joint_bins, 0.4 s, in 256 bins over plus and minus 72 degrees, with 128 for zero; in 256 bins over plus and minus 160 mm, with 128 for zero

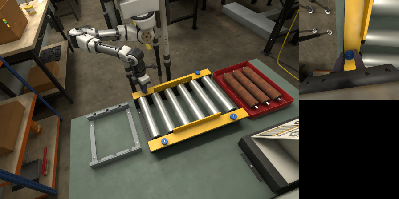R joints 97 100 -86 145 100 -84 120, 496 -112 111, 0 1 -100, 95 30 0, 27. Torso joints 620. Base. Camera 1137 -170 768, -65 8 -76, 28 95 -15

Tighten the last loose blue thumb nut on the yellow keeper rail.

128 127 128 128 127 127 125 34 129 128 128 128
